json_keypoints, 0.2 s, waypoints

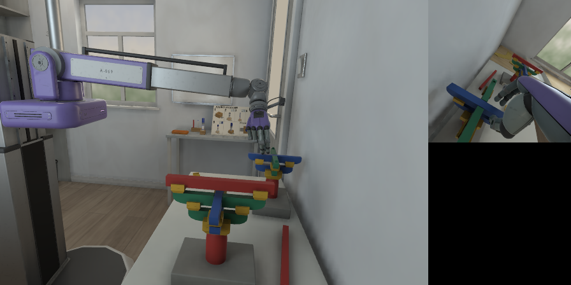R 809 -175 955, 15 -6 -99, -28 -96 2, 28, tips 15 26 122, 24 69 123, 6 69 123, -9 31 76, -18 32 68. Base. Camera 593 -934 1149, 5 97 -23, 100 -4 4
{"arm": {"points": [790.9, -167.4, 1073.0, 815.5, -151.7, 954.1, 802.2, -198.0, 955.0], "thumb": [14.6, 25.9, 121.5], "index": [23.9, 69.1, 122.7], "middle": [6.4, 69.2, 122.7], "ring": [-8.7, 30.5, 76.3], "little": [-18.2, 31.6, 67.9]}, "base": [0.0, 0.0, 0.000]}

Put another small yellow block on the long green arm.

{"arm": {"points": [765.9, -137.6, 1090.6, 787.2, -115.5, 971.1, 775.4, -172.0, 972.5], "thumb": [14.6, 21.6, 121.5], "index": [23.8, 73.8, 122.7], "middle": [6.4, 73.9, 122.7], "ring": [-8.8, 31.2, 77.7], "little": [-18.1, 32.0, 68.9]}, "base": [-0.2, -0.2, 0.000]}
